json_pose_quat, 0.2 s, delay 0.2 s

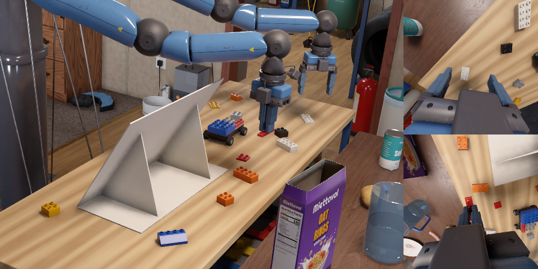R 696 17 1025, 0 0 -100, -99 17 0, 9. L 684 479 993, 0 -1 -100, -81 -58 0, 86. Base. Camera 1236 -1530 1687, -39 83 -39, 89 45 7
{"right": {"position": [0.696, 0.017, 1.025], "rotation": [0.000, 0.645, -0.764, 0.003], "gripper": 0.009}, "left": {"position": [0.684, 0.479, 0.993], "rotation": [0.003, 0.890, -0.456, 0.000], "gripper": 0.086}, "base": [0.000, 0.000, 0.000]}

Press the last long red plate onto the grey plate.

{"right": {"position": [0.696, 0.014, 1.025], "rotation": [-0.001, 0.645, -0.764, 0.002], "gripper": 0.000}, "left": {"position": [0.683, 0.477, 0.995], "rotation": [0.001, 0.890, -0.456, 0.000]}, "base": [0.009, 0.049, -0.021]}
